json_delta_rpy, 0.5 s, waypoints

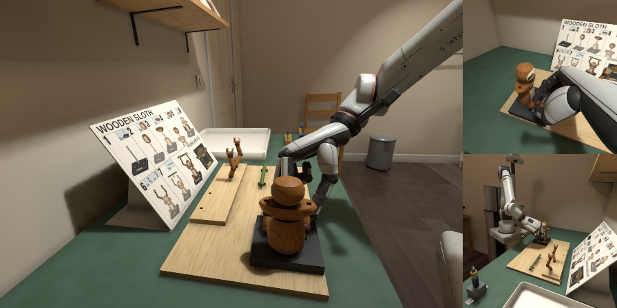R 428 70 85, -16 48 -86, 92 40 5, 9, tips 21 50 175, 34 79 178, 7 82 178, -15 60 80, -31 60 72. Camera 315 462 360, 55 -75 -35, -82 -57 -6

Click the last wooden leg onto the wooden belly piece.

{"arm": {"position": {"x": -0.3, "y": -0.2, "z": -10.7}, "grip": 0.00, "thumb": {"thumb_x": 4.6, "thumb_y": 38.0, "thumb_z": -16.7}, "index": {"index_x": -4.4, "index_y": -18.9, "index_z": -8.0}, "middle": {"middle_x": 0.3, "middle_y": -20.2, "middle_z": -10.4}, "ring": {"ring_x": 0.1, "ring_y": -0.4, "ring_z": 0.2}, "little": {"little_x": 1.1, "little_y": -0.9, "little_z": 0.3}}}
